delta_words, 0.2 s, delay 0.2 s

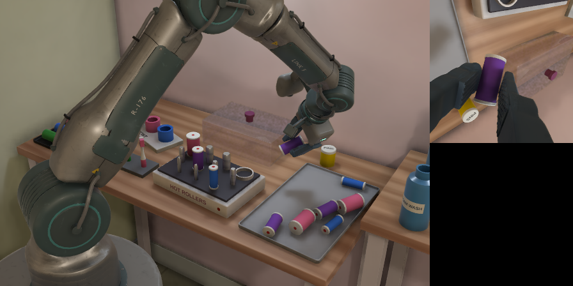R 174 645 1118, -25 79 56, -37 -61 69, 26. Base. Camera 780, -1 51 86, 100 2 0

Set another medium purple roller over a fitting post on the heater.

R left 29 up 8 near 15 tipaway 9 ccw 12 tipright 10 close 26 B500500500
